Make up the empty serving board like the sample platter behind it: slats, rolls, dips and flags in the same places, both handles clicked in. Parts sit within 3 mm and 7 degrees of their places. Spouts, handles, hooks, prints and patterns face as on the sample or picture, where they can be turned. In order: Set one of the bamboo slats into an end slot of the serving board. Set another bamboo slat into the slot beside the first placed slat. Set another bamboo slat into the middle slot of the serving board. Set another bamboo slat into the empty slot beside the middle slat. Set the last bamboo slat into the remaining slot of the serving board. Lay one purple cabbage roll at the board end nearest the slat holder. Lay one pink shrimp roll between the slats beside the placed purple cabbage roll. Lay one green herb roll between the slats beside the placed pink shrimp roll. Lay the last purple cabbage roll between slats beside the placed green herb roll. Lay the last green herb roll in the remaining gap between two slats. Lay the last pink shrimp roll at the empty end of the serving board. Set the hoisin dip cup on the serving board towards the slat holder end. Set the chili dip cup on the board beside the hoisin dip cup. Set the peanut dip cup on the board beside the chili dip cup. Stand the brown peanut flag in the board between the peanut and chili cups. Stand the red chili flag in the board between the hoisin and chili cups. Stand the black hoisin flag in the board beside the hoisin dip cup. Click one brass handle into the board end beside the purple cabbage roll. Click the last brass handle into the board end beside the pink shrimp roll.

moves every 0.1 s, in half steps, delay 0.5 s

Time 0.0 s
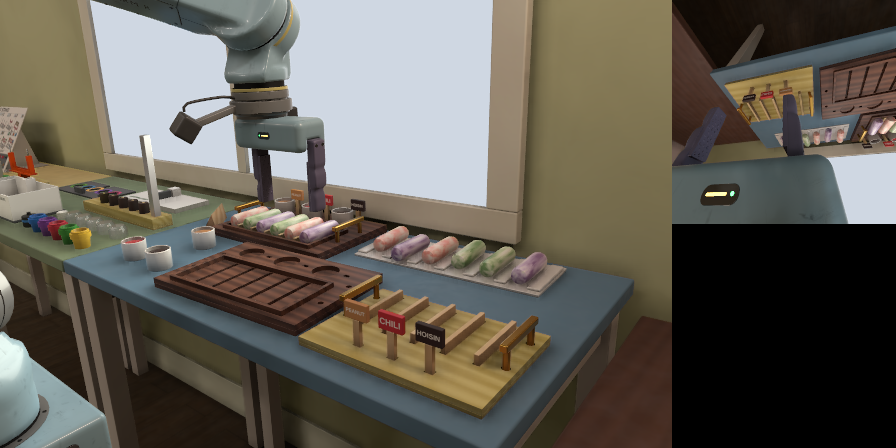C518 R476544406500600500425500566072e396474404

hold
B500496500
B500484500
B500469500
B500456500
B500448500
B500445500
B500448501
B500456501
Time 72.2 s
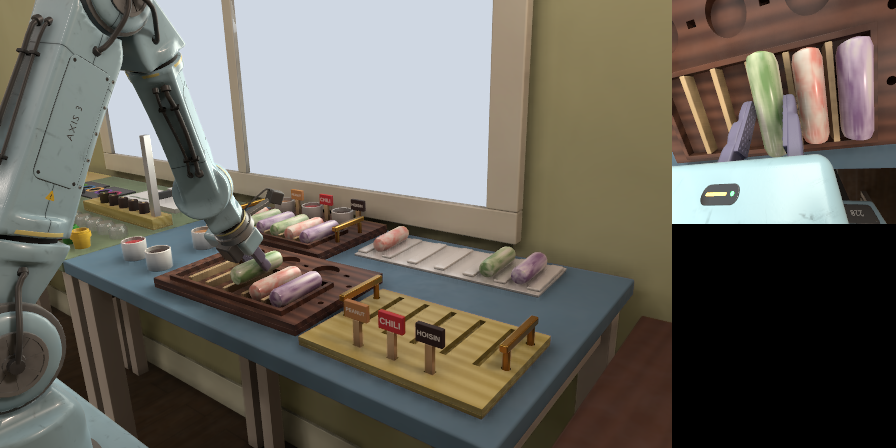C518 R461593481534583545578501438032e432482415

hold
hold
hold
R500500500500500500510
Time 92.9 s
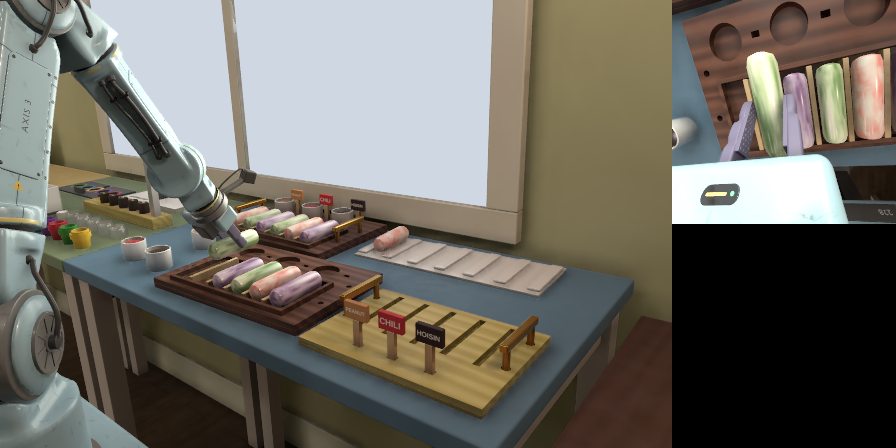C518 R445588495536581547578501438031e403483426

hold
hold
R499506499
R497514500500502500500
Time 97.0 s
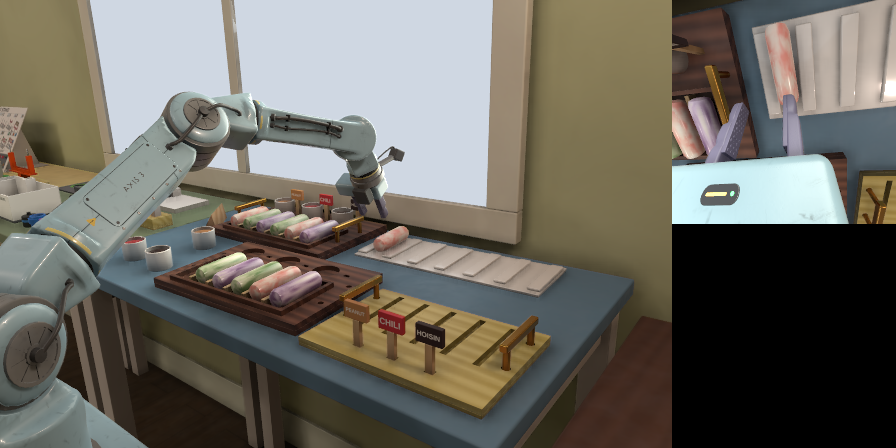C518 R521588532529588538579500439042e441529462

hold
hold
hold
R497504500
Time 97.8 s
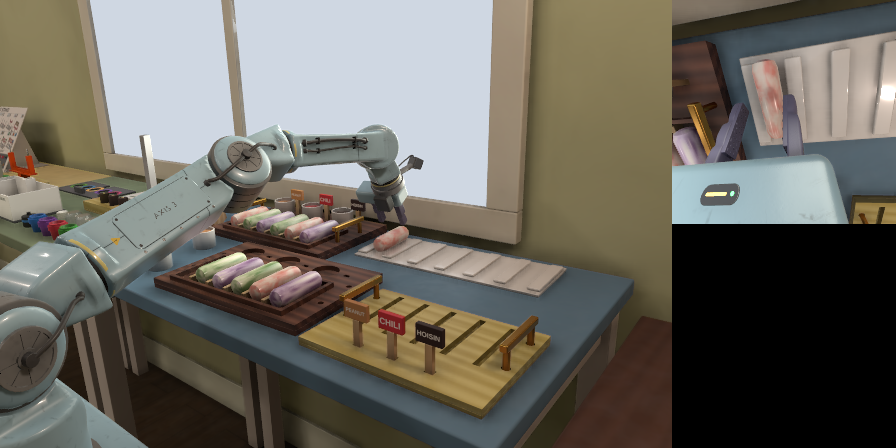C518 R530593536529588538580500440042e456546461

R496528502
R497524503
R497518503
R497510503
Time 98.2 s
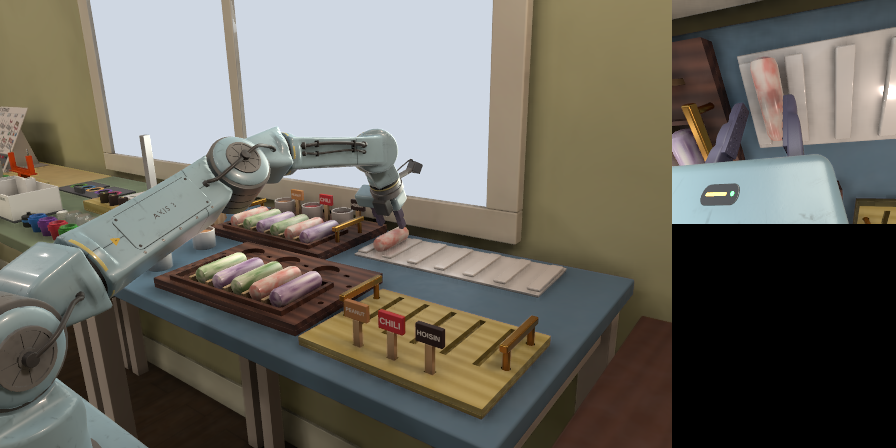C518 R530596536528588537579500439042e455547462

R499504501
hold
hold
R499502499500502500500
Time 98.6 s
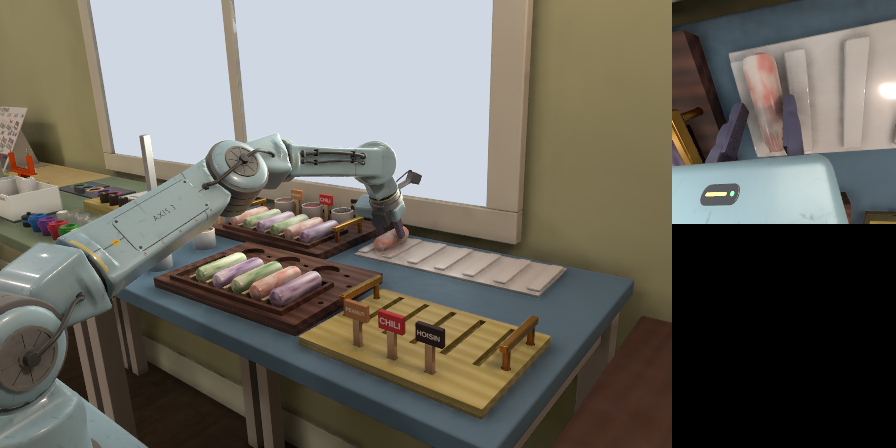C518 R529602536529588537579500439042e454548463

hold
R499500501
hold
hold
hold
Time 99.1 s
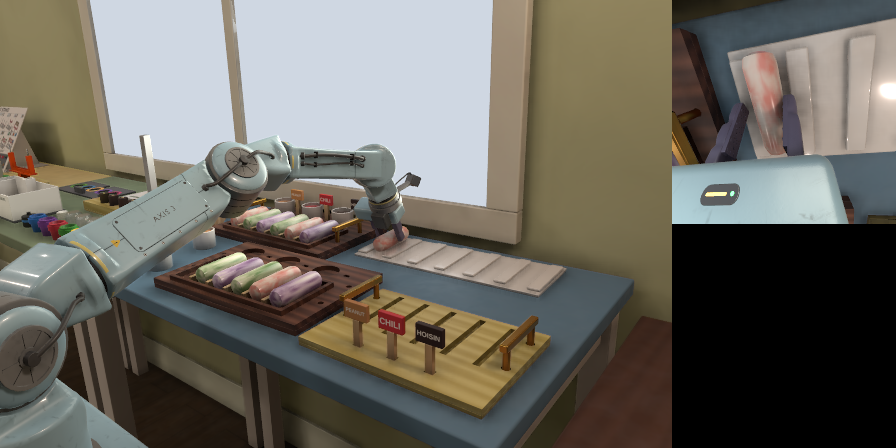C518 R529602537529588537579500439042e454549464

R500500500500500500492
hold
hold
hold
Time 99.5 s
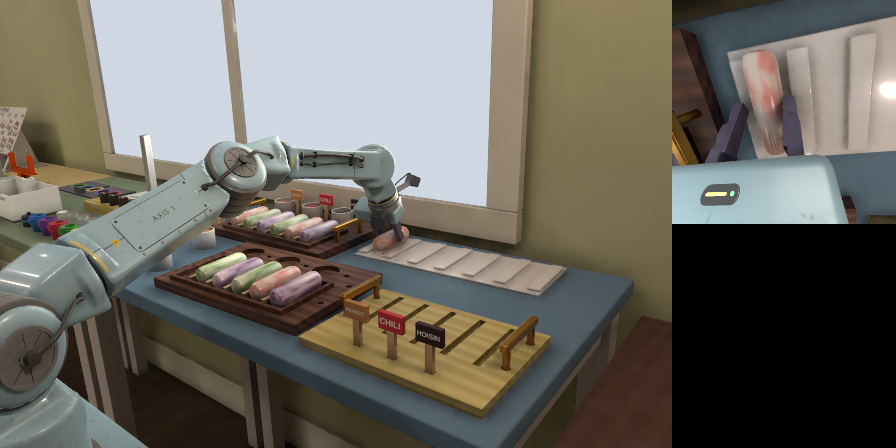C518 R529603537529588537578500438042e453549464

hold
hold
hold
R500500500500500500497
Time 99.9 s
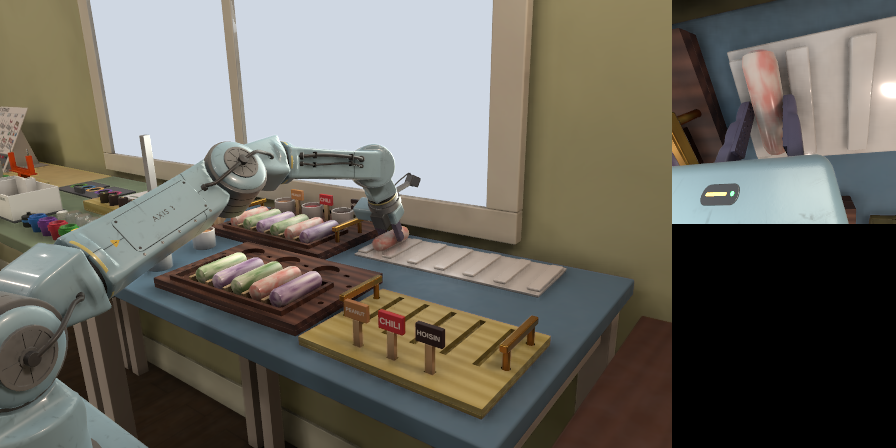C518 R529603537529588537578500438034e453549464

hold
R500500500500500500496
R500500500500500500508
R500502500500500500510
hold
R500500500500502500494
hold
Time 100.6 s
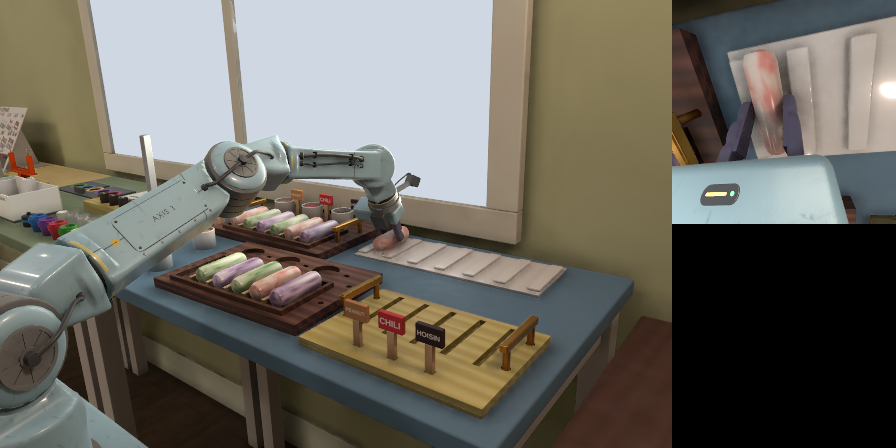C518 R529603537529588537578500438032e453549464

hold
hold
R500488500
R499476499
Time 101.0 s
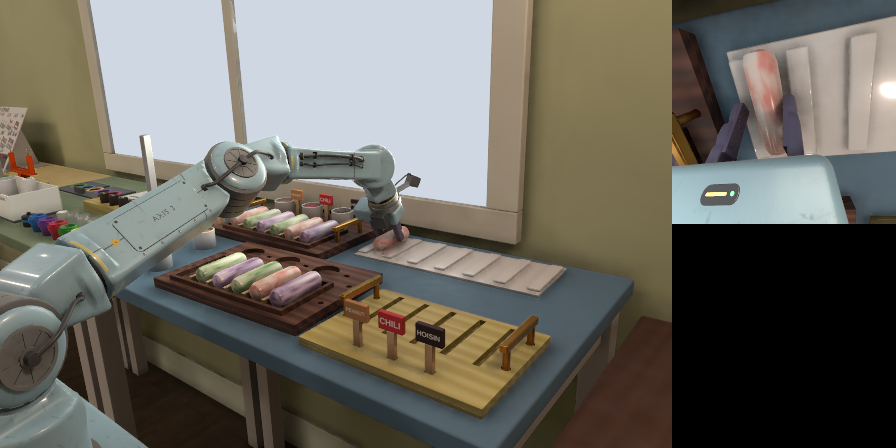C518 R529603537529588537578500438042e453549464

R489462495
R473454491
R450452483
R430458475
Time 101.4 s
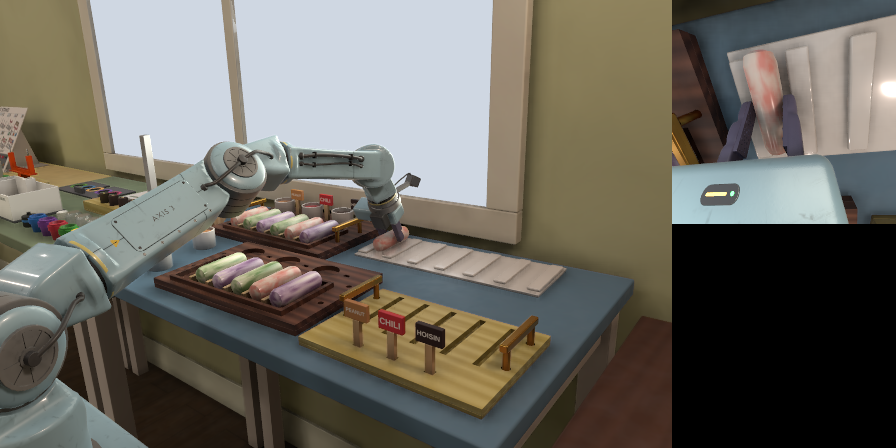C518 R529603537529588536578500437032e453549464

R417464472
R410470468
R405476464
R400478464501502501500
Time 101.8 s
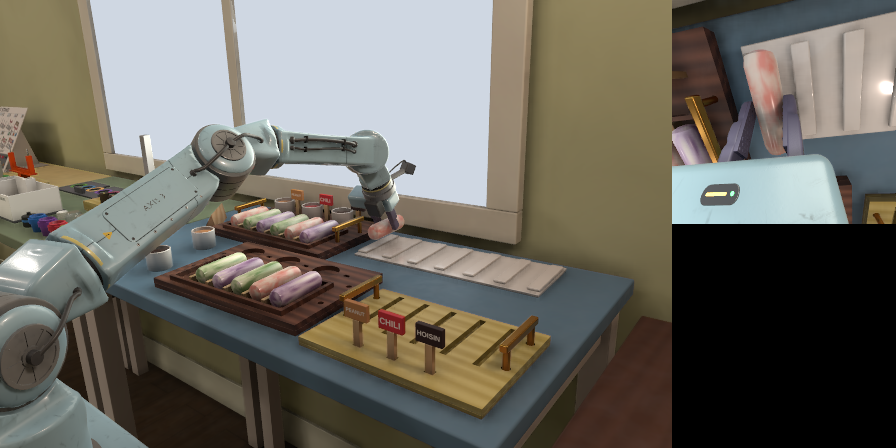C518 R524594535530588537578500437032e449542464

R401482465
R403486467
R400490467499500501500
R400492467
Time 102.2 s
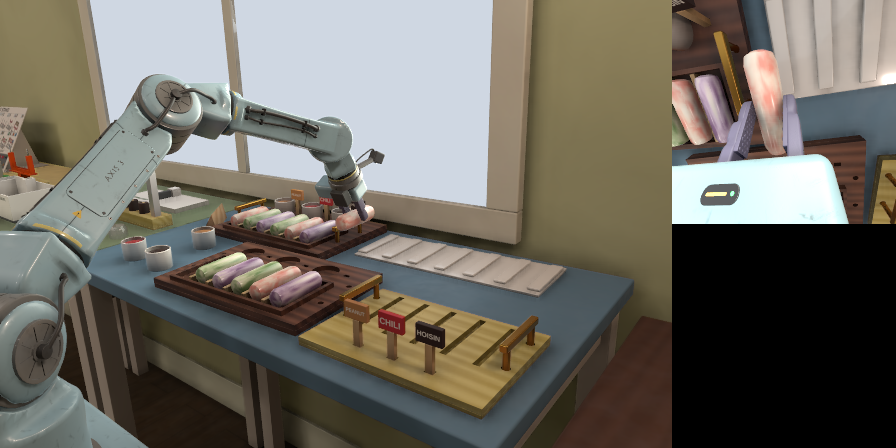C518 R503586527530588537578500438032e426517461

R400496467
R401498465501500501500
R398502465
R400506467
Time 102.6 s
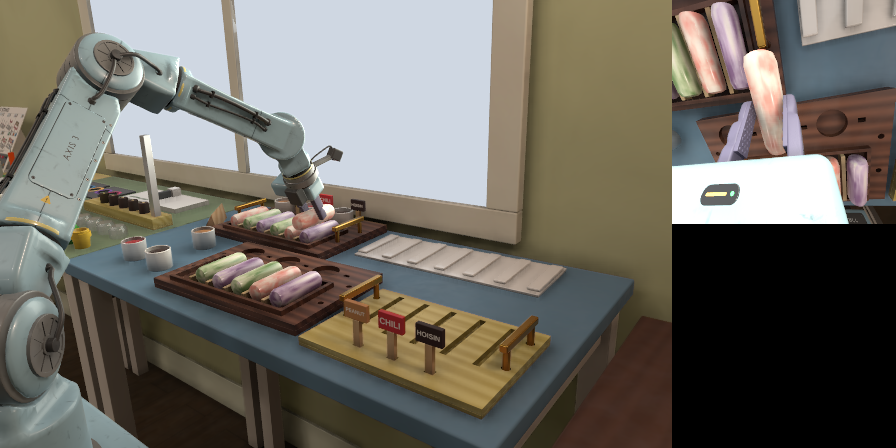C518 R484583521529588537578500437032e412507456

R401516468
R405522466
R418530473e444498481
R437536479e460506493
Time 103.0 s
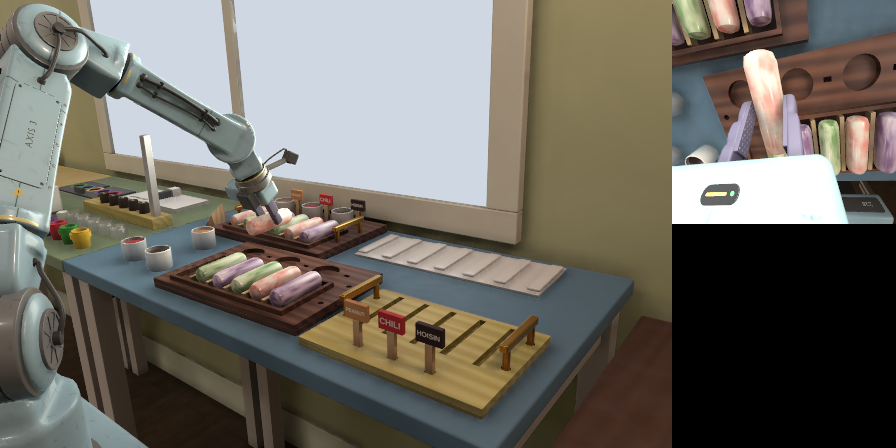C518 R459582511529588538578501438032e393495444

R460536487e483506501
R480530492e500504506
R494518497
hold
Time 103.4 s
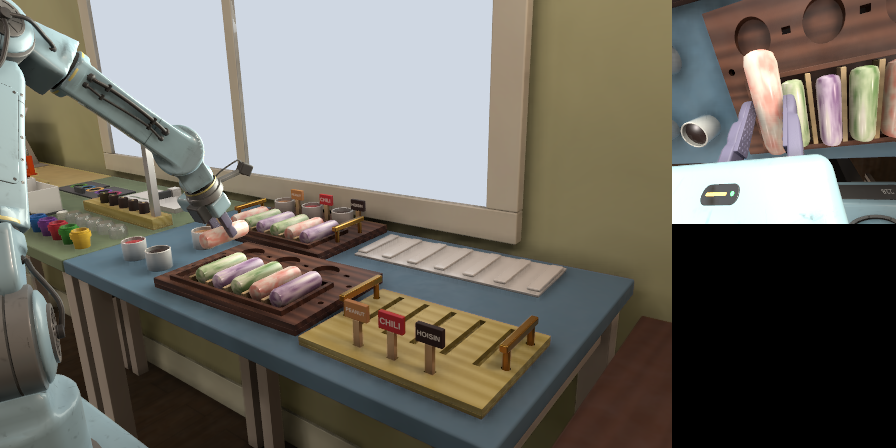C518 R438587504529588538578501438032e380492437

R500500500
hold
hold
R500504500
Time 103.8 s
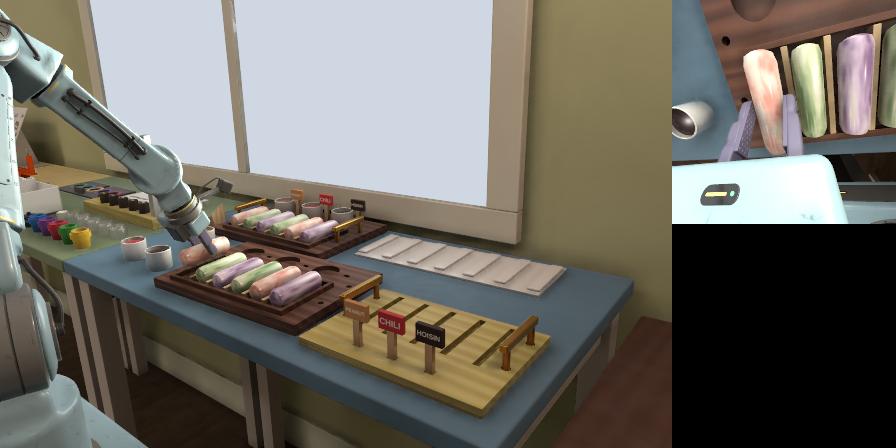C518 R433593502529588537578501438032e378493437

R499512501501498499500
R499518501
R500516500
R500514500
R501512501
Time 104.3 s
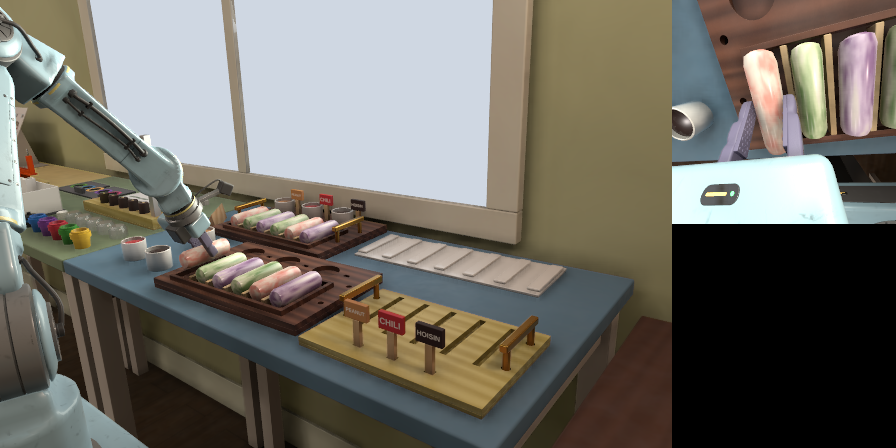C518 R433594502529588537578501438032e379493438

R500508500500498500500
hold
hold
hold
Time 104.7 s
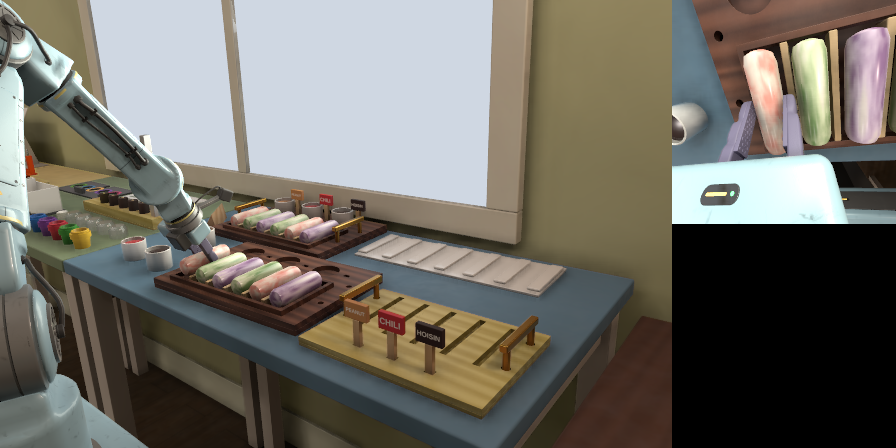C518 R433597502529588538579501438032e381493439

R500500500500500500534
hold
hold
hold
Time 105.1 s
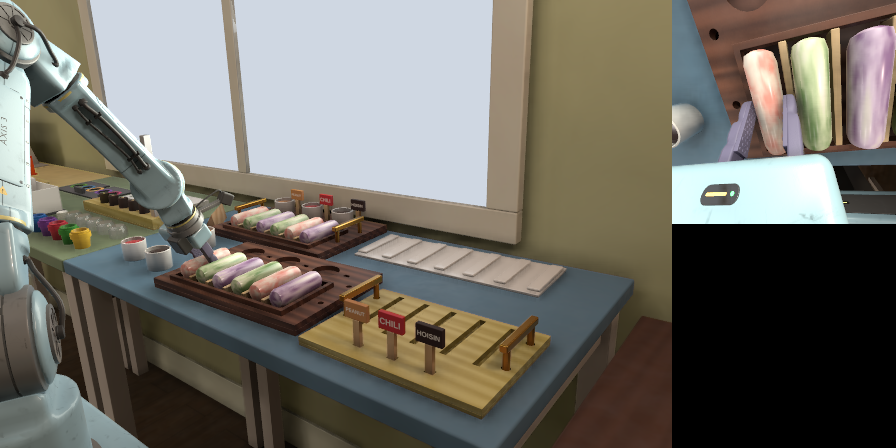C518 R433599502529588538579501439032e384493440

hold
hold
R500496500
R500480500
R501466496
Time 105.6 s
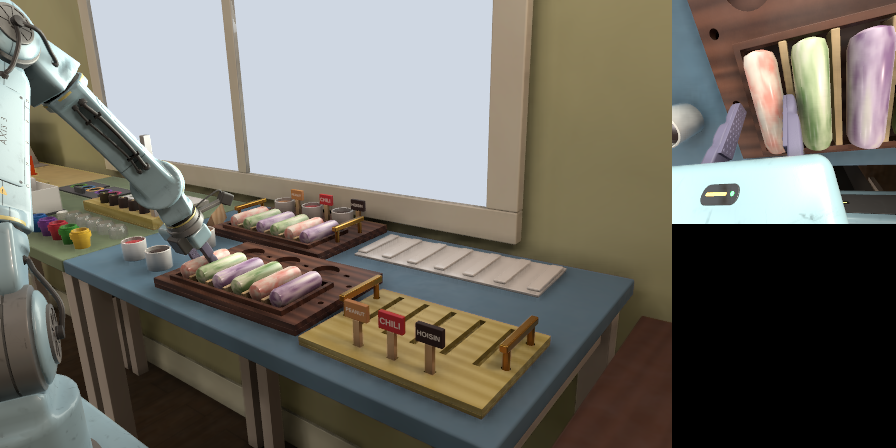C518 R433599502529588538579501439052e384493440

R501464484497500503500
R503470470493502504500
R505480445489502509500
R507492422485500513500
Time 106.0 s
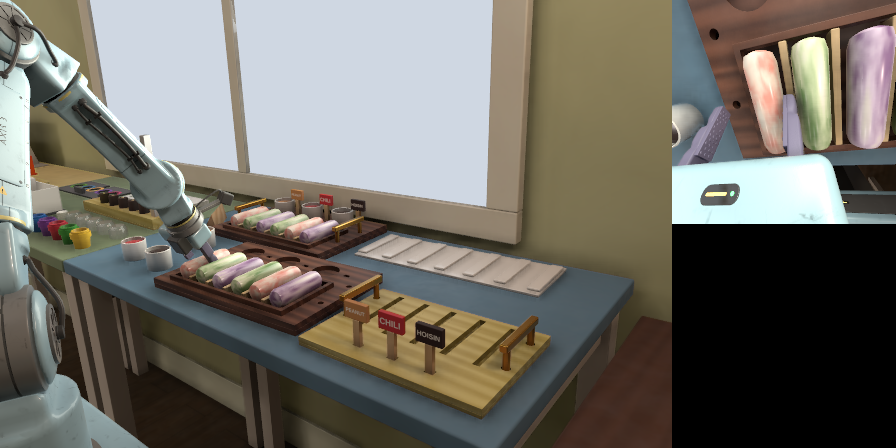C518 R433598502529588538579501439066e382493439

R508502415484502515500
R506512418482502513500
R504518438485502510500
R506522459490500507500
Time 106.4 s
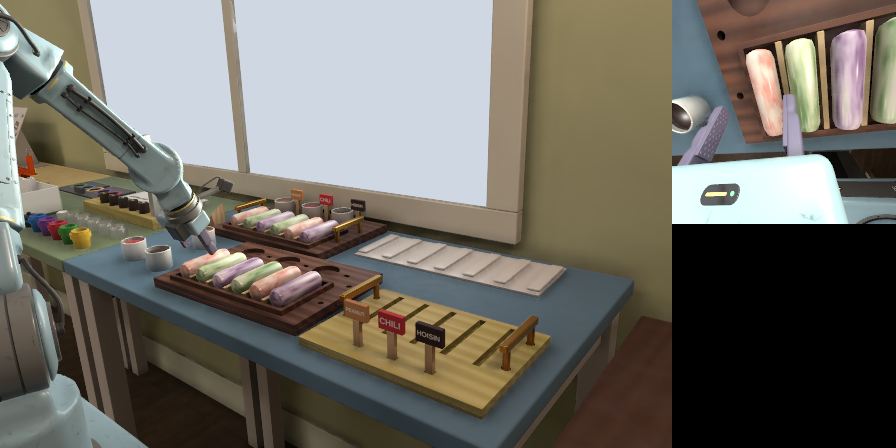C518 R433591499527589536579501439066e378491435

R502528480496500504500
R501528496
R501526501
R501520501
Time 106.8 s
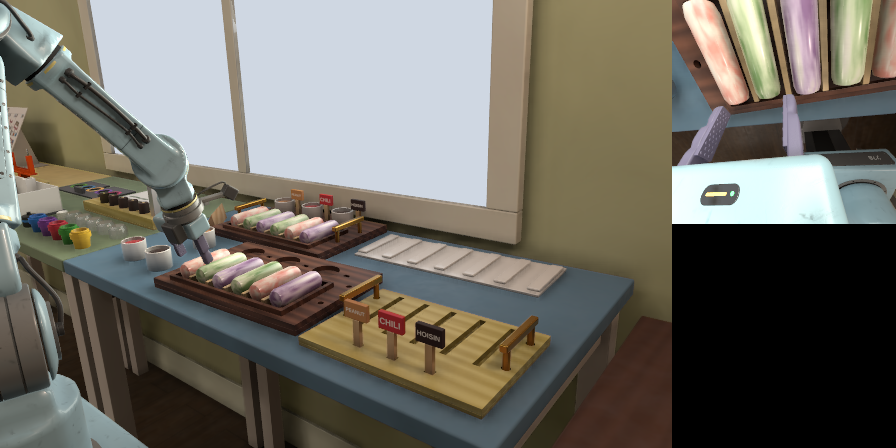C518 R435591481518595525578501438066e382486428

R501510501
hold
hold
hold
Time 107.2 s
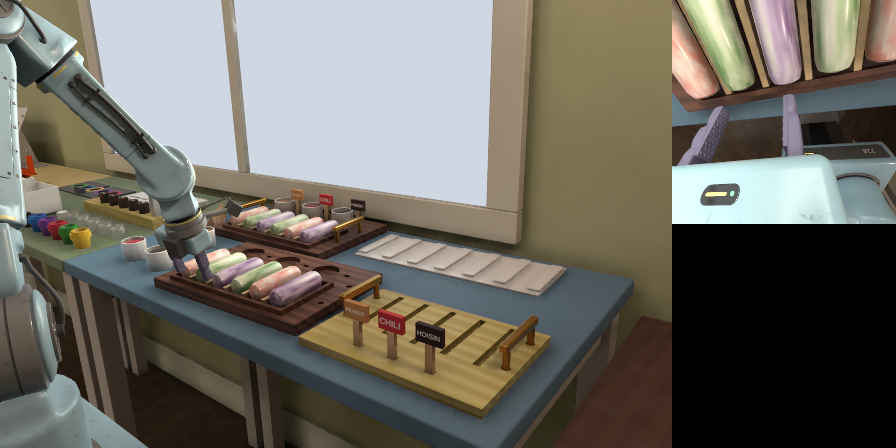C518 R435596476515597521578501438066e386486430

R504498504
R506498508
R506500508
R506500505
R504500504
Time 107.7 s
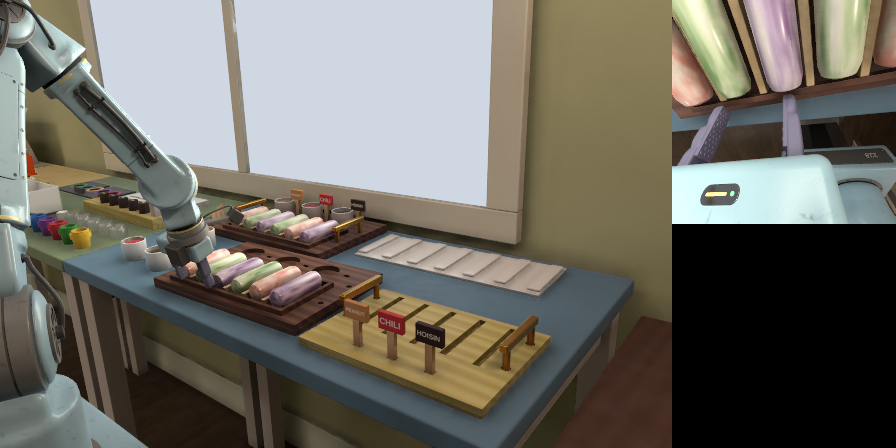C518 R436599476515597521578501438066e387487432

hold
hold
hold
R499498499
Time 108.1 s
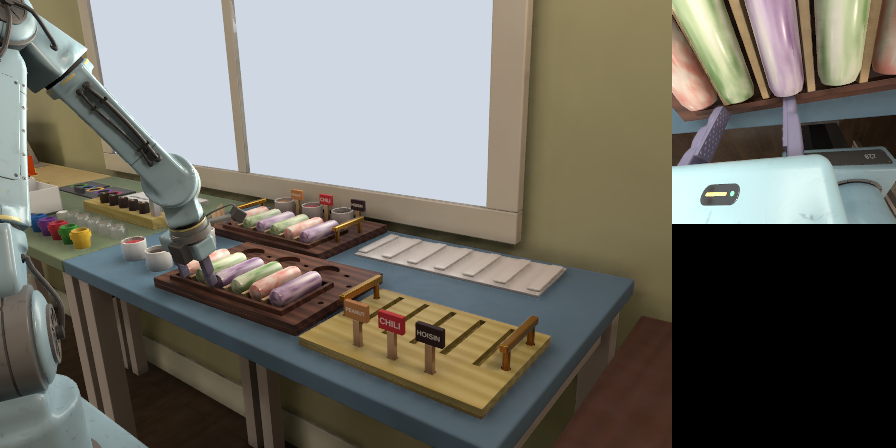C518 R437599477515597521578501438066e388488433

R496496496
R496496496
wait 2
R500486497
R497474500
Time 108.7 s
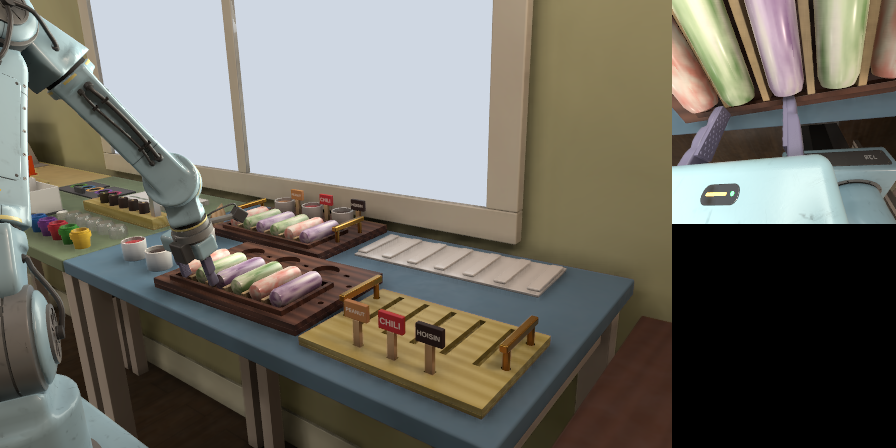C518 R437599478515597521578501438066e387488433

R489468512500496500500
R481470529500492500500
R468474552499488499500
R457480572499484499500
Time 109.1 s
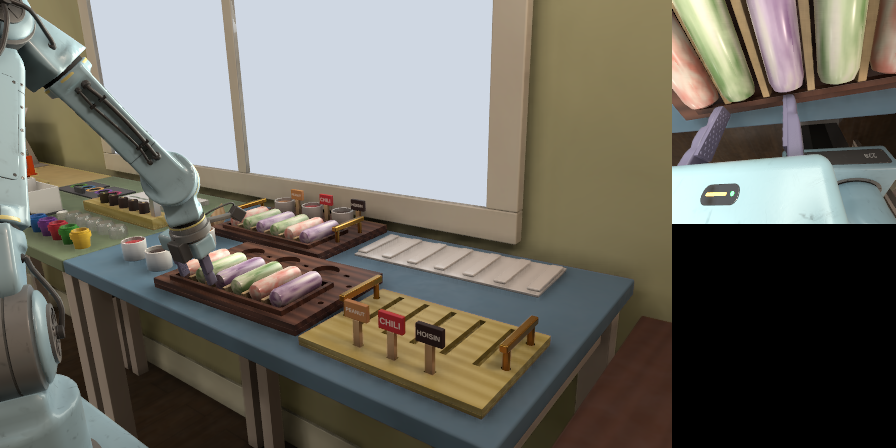C518 R437598477515597521578501438066e387487432

R451486585500480500500
R449490587500480500500
R448496585501480499500
R445500588501478499500
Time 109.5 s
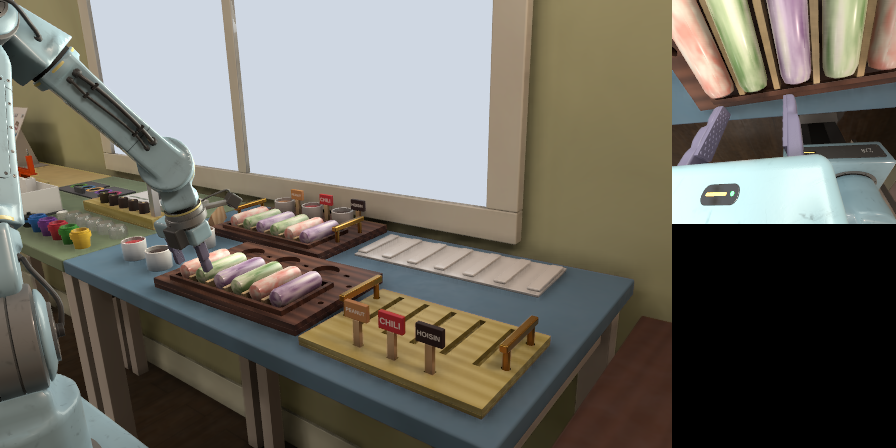C518 R433591481514597521581501441066e381487430

R448502585500478500500
R449508584500480500500
R457512572500482500500
R465516558500486500500
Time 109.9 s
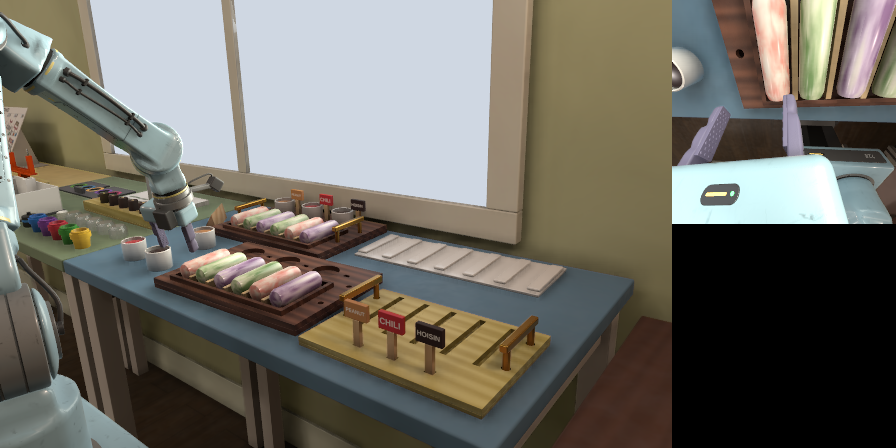C518 R424588497512597522588500452066e376491434

R479516535501492499500
R489516517501494499500
R496510507
hold
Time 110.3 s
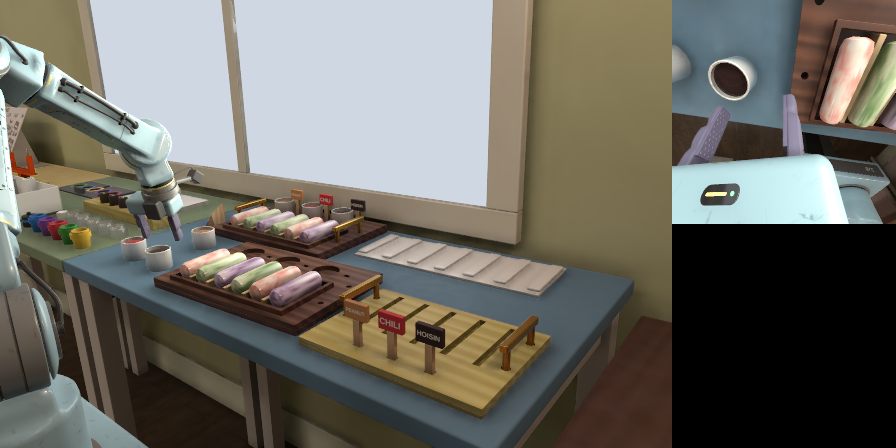C518 R412589516509597524594500466066e371499442

hold
hold
R501514499
R501528496
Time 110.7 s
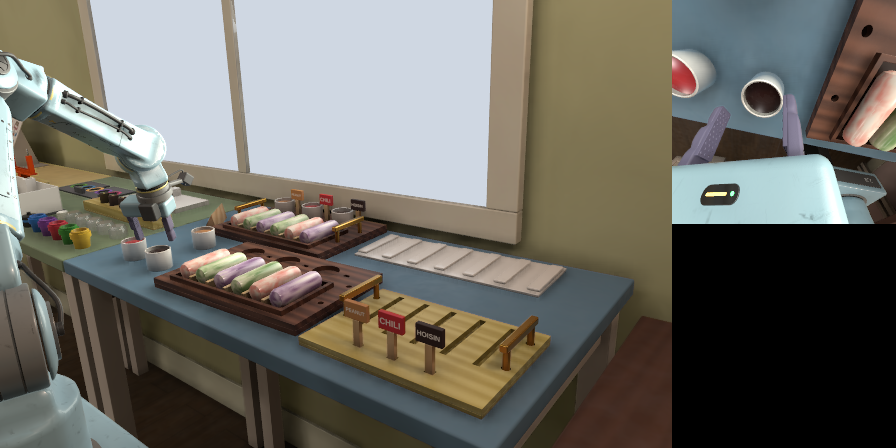C518 R406593524507597525597499474066e370505448

R499536499
R497534500501500501500
R496532502
R496526502
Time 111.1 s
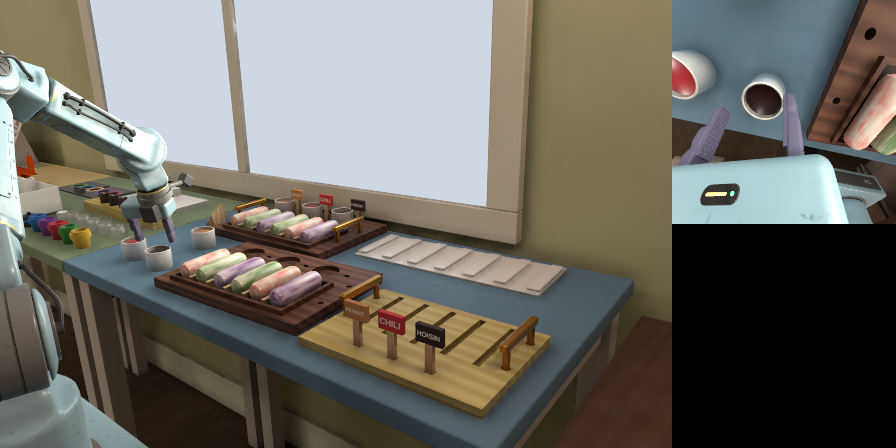C518 R406594525507597525597499474066e370505448

R497514500
hold
hold
hold
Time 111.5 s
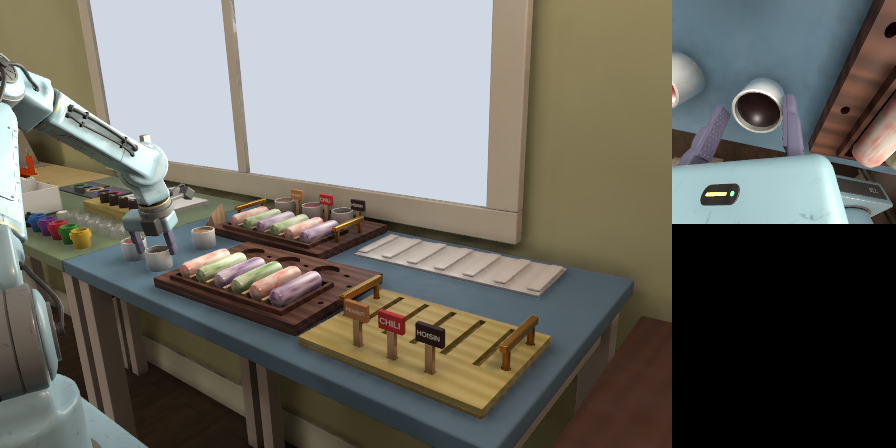C518 R406601524507597525596500474066e370507450

R500500500500500500486
hold
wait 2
R500500500500500500497
hold
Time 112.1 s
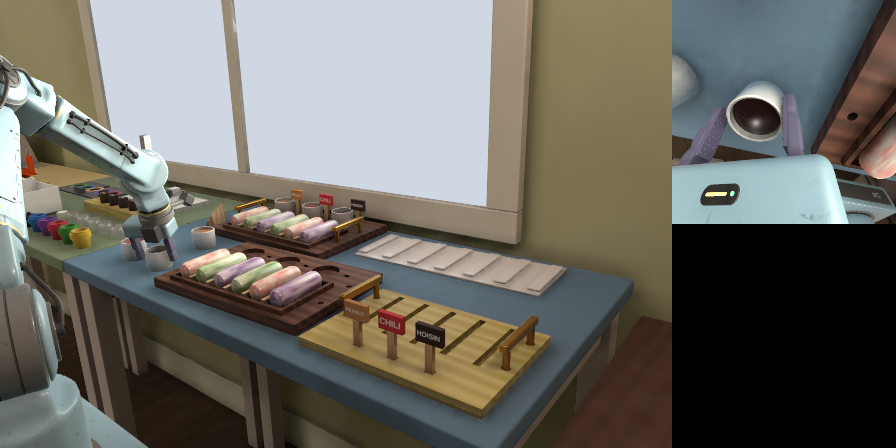C518 R405604524507597525596500474066e370509451

hold
hold
R500494500
R500484500
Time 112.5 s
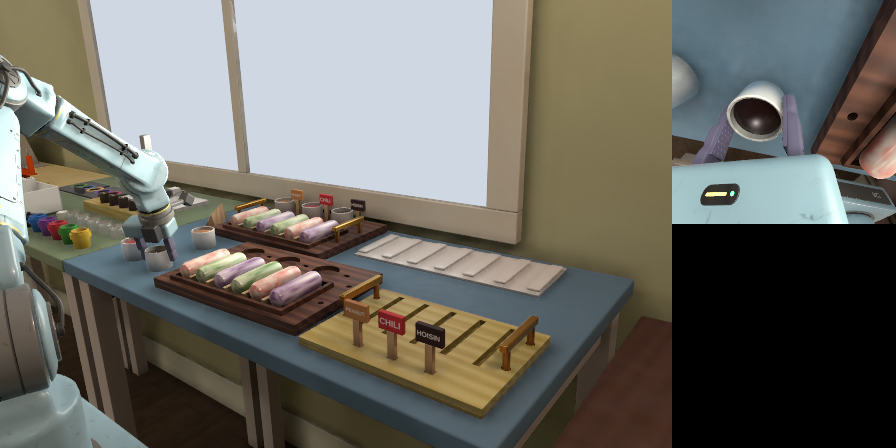C518 R405604524507597525596500474054e370509451

R504468498
R514456494499502501500
R532448486499506501500
R559448478499508501500
R580456470499510501500
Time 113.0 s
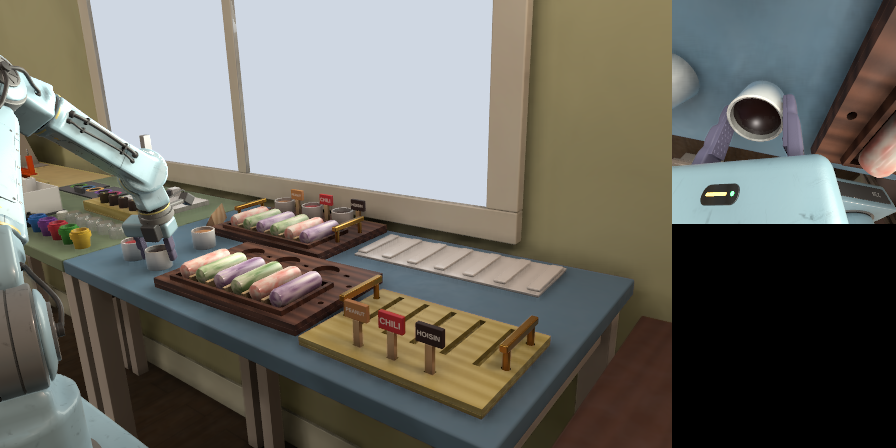C518 R405602524507597525597500474054e370508451

R591466467499512501500e553472490
R591476464499512501500
R595482463500514503500
R595488463500514503500
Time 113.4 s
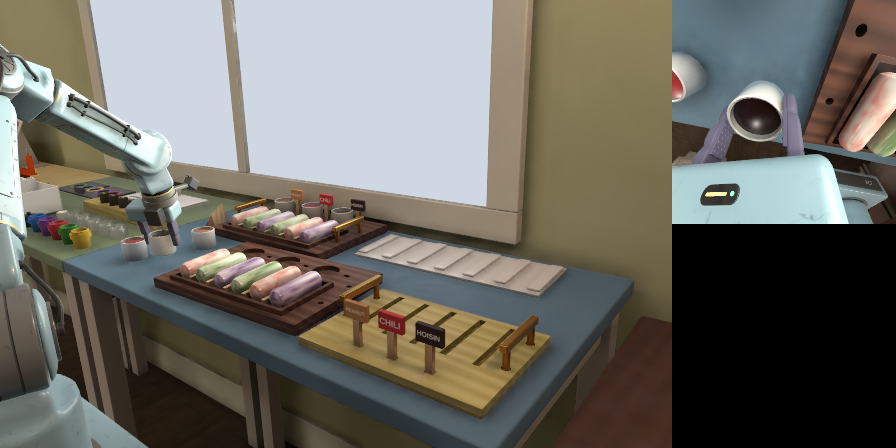C518 R410593522507597525596500471054e371505448

R598492463497514503500
R596496464497512503500
R596498464499512501500
R595500463499514501500
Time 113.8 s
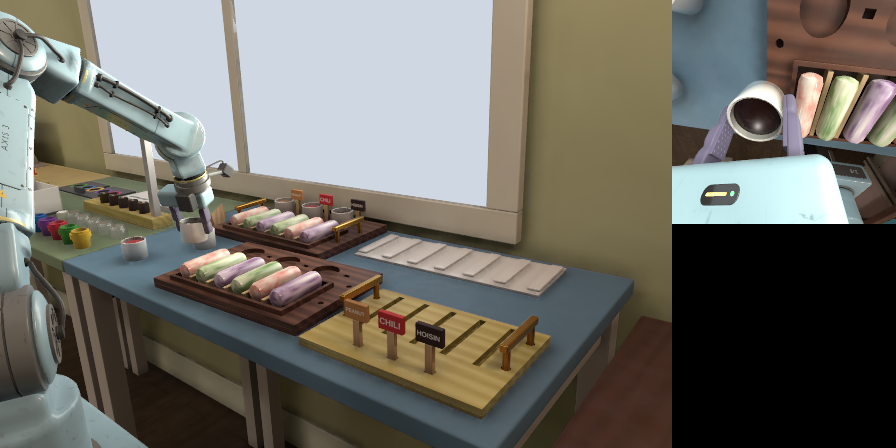C518 R433586514508597523592502461054e385498446

R596504461499514501500
R596508464499512501500
R598512463499512501500
R591516464500512503500
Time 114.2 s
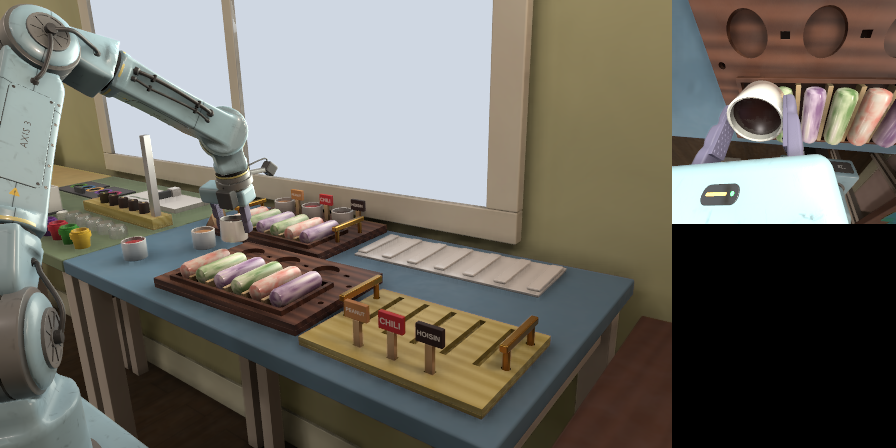C518 R455585507508597521588503453054e397497447

R587520466500512503500
R571524474499510501500
R550532481500506500500
R528532491500504500500
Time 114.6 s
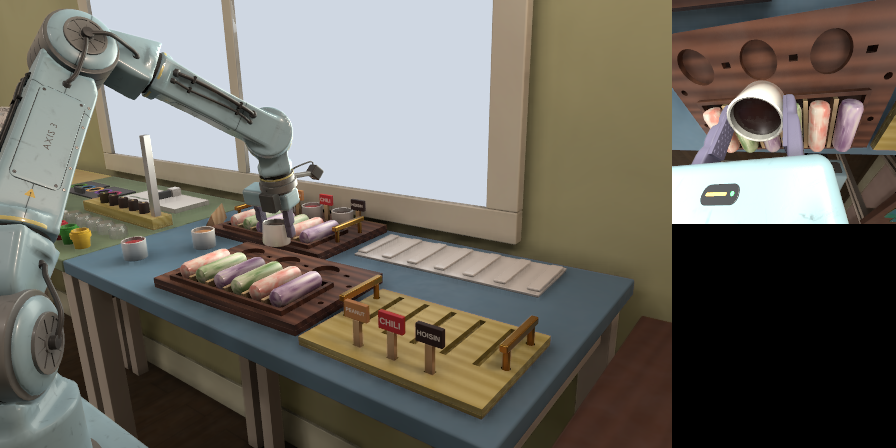C518 R474586500509598519583504445054e407499449

R510528495
R501518499
hold
hold
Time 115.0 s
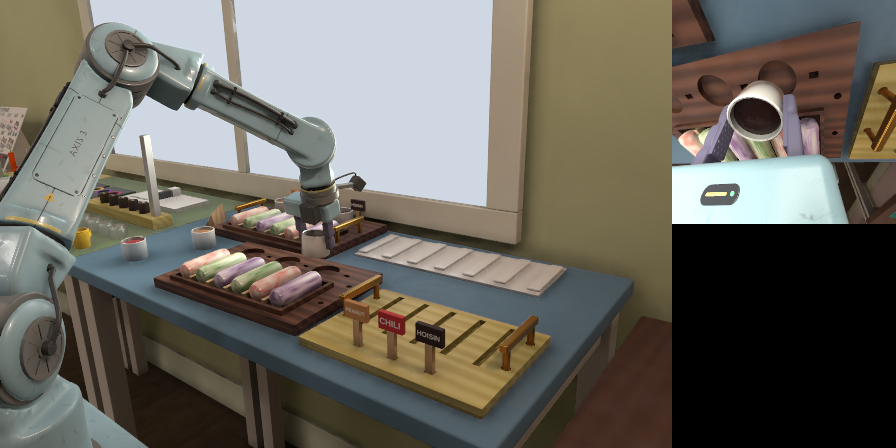C518 R492592493509598518578505438054e422505452

hold
hold
R499504504
R497508506
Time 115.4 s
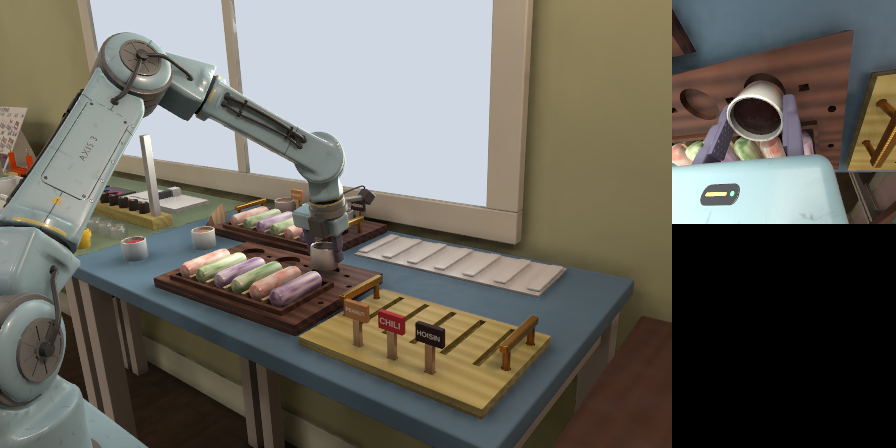C518 R494597492509598518578504437054e424507454

R499510504499500501500
R499508501
R503506500
R504504501
R503506503504500496500
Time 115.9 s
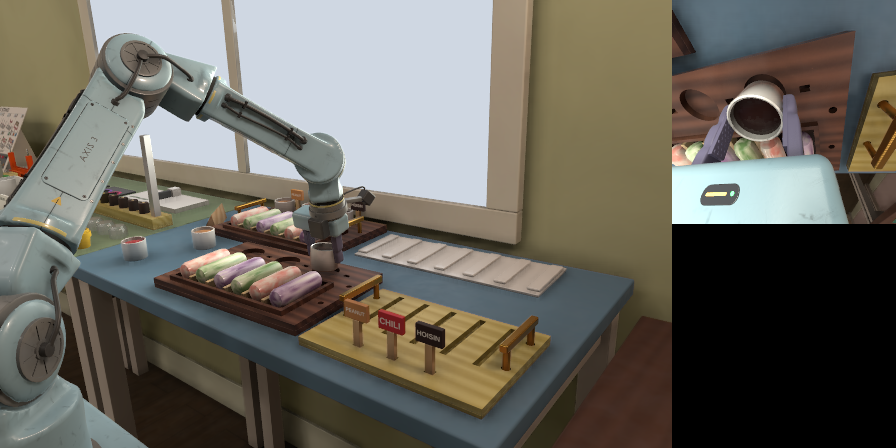C518 R493598493509598518578504437054e424508454

R500508500505500491500
R497508497504498490500
R499506499504498490500
R499504499503500494500
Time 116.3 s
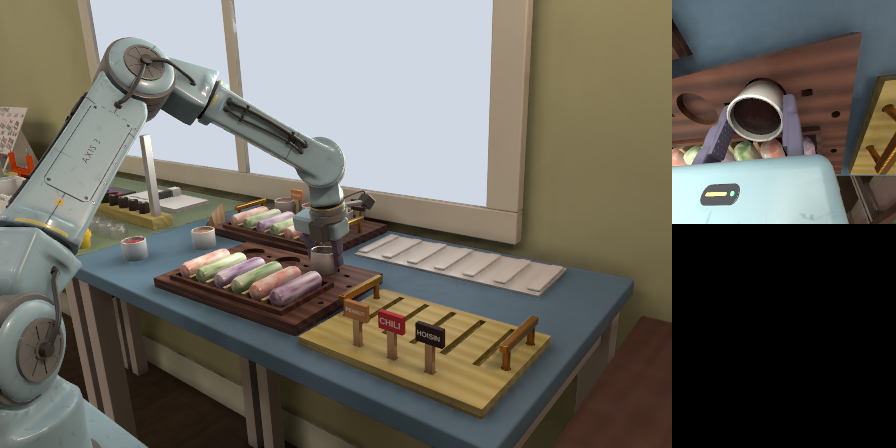C518 R494599493508598517578504437054e424509455

hold
hold
R500502500500500500512
hold
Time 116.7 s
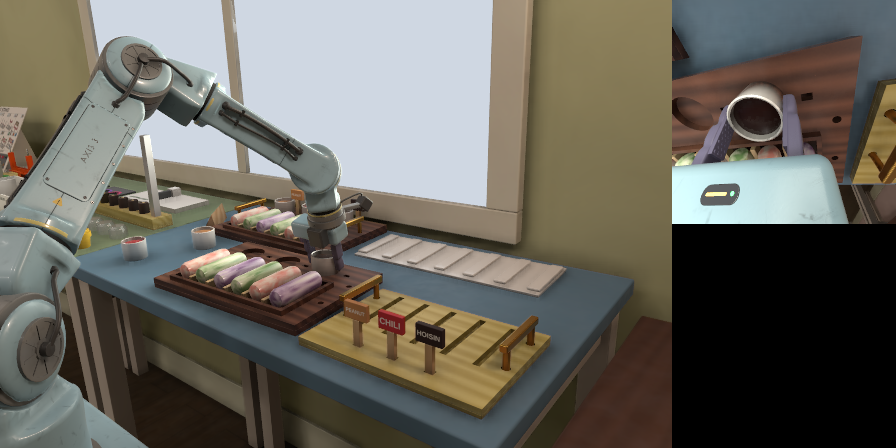C518 R494601493514597520578502438054e423508455

hold
hold
R500498500
R501486499
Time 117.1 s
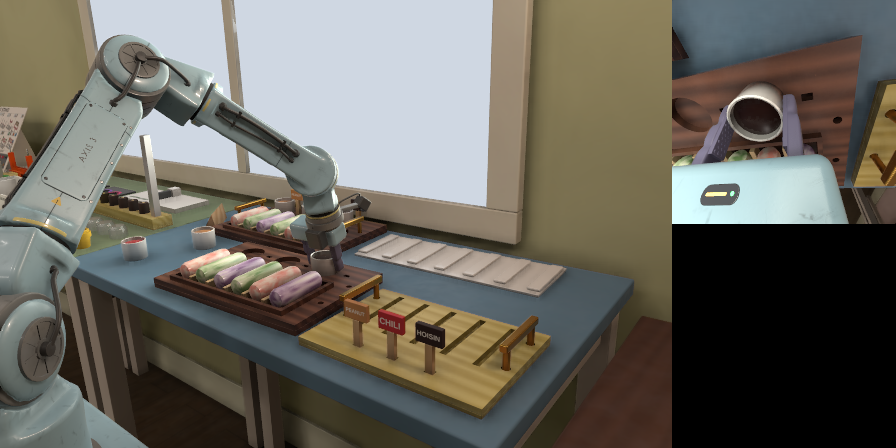C518 R494601493516597521578501438054e423508455

R503474497
R503470497
R499468501
R485466508500498500500
R467466515500496500500
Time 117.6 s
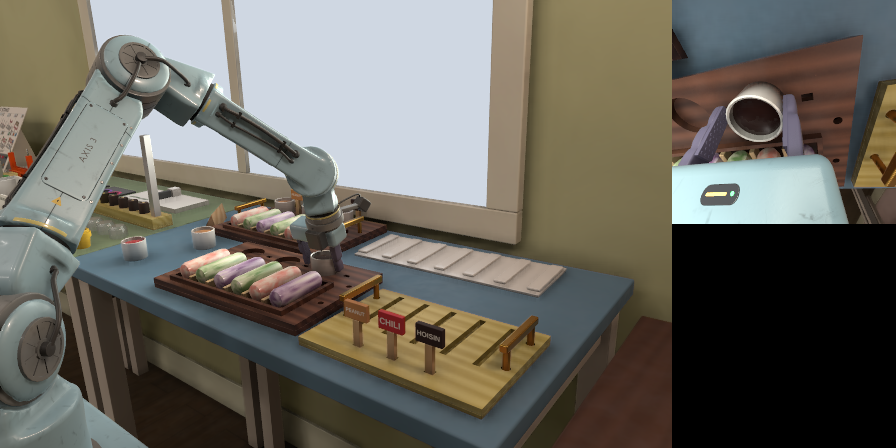C518 R494601493516597521578501438066e423508455

R441472527500492500500
R422478539500490500500
R408482546499490499500
R404486547500488500500
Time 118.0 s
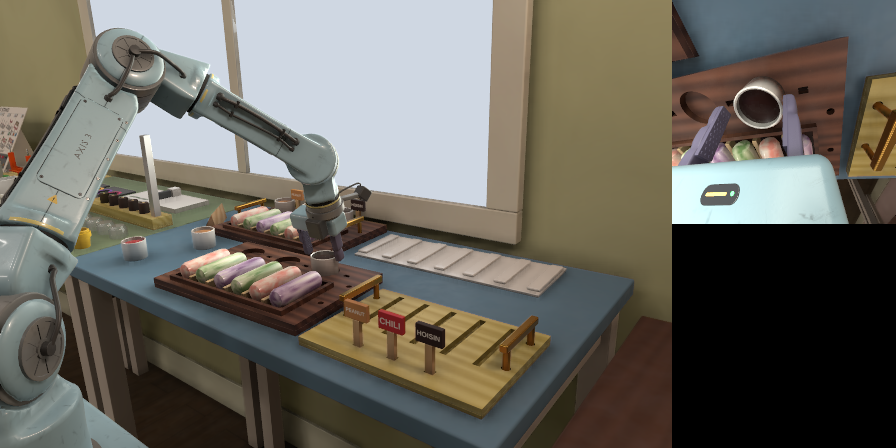C518 R494594493516596521578501438066e420504452

R405490546500488500500
R407492547500488500500
R405494548500488500500
R404494547500488500500
